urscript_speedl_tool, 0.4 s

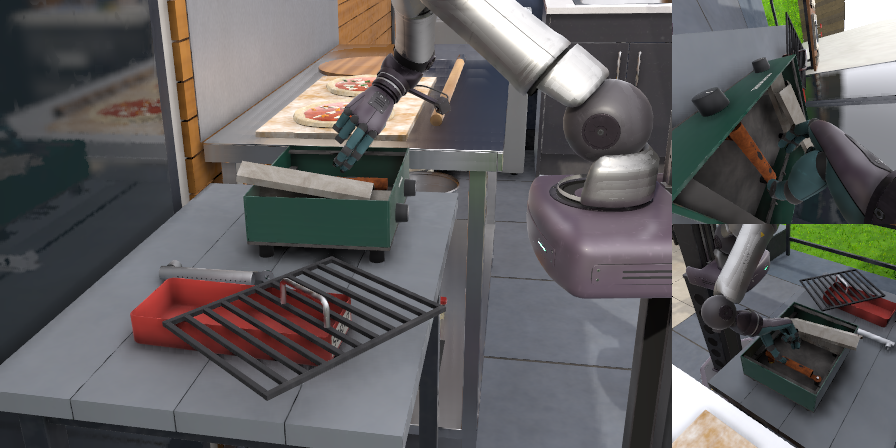R 3 408 1351, -61 79 12, -19 0 -98, 49, tips 15 15 125, 24 78 126, 7 78 126, -10 40 66, -22 39 59. Base. Camera 1345, -1 37 93, 100 4 0

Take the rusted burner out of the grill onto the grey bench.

speedl(in_tool([0.044, 0.001, 0.058, 0.00, 0.00, 0.00]), a=5)
rq_move(160)
set_thumb([0.000, 0.013, 0.000])
set_index([0.000, -0.010, 0.000])
set_middle([0.000, -0.009, 0.000])
set_ring([0.000, 0.000, 0.000])
set_little([0.000, 0.000, 0.000])
set_base([0.000, 0.000, 0.000])
